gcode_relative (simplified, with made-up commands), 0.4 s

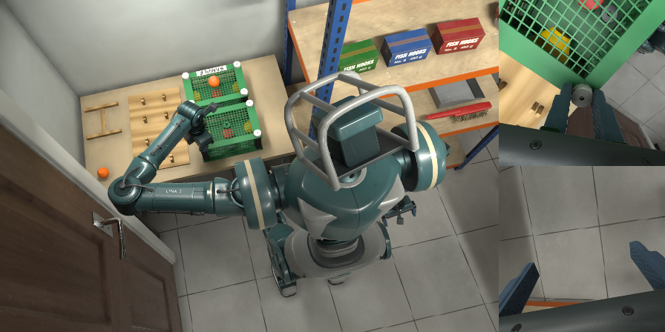R 56 -376 435, -29 -25 -92, -7 97 -24, 110. L 351 334 917, 0 0 -100, -91 -42 0, 25. Base. Camera -309 253 2205, 39 -4 -92, -22 -97 -5

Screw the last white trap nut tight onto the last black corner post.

T2 G91 G1 X0.0 Y0.0 Z0.0 A0.0 B0.0 C-50.7 S21.0
